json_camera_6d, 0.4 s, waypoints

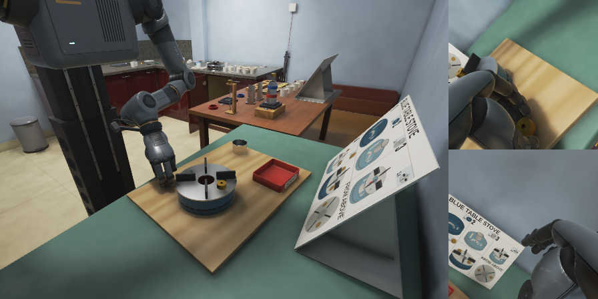R 68 -356 379, 1 88 47, 83 26 -50, 96, tips 17 -13 122, 29 106 123, 6 107 125, -18 107 121. L -191 86 671, 1 88 48, -60 -38 70, 29, tips 17 -24 123, 26 -70 124, 6 -70 125, -13 -40 66. Camera 424, -1 -88 -47
{"right": {"position": [0.068, -0.356, 0.379], "rotation": [0.562, -0.397, 0.726, 0.827, 0.260, -0.498], "gripper": 0.096, "thumb": [0.017, -0.013, 0.122], "index": [0.029, 0.106, 0.123], "middle": [0.006, 0.107, 0.125], "ring": [-0.018, 0.107, 0.121]}, "left": {"position": [-0.191, 0.086, 0.671], "rotation": [-0.797, 0.298, -0.525, -0.604, -0.379, 0.701], "gripper": 0.029, "thumb": [0.017, -0.024, 0.123], "index": [0.026, -0.070, 0.124], "middle": [0.006, -0.070, 0.125], "ring": [-0.013, -0.040, 0.066]}}

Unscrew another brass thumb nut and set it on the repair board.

{"right": {"position": [0.068, -0.356, 0.379], "rotation": [0.562, -0.397, 0.725, 0.827, 0.260, -0.498], "gripper": 0.096, "thumb": [0.017, -0.013, 0.122], "index": [0.029, 0.106, 0.124], "middle": [0.006, 0.107, 0.125], "ring": [-0.018, 0.107, 0.121]}, "left": {"position": [-0.185, 0.015, 0.630], "rotation": [-0.828, 0.277, -0.488, -0.561, -0.392, 0.729], "gripper": 0.030, "thumb": [0.017, -0.023, 0.123], "index": [0.026, -0.071, 0.124], "middle": [0.006, -0.071, 0.125], "ring": [-0.013, -0.040, 0.066]}}
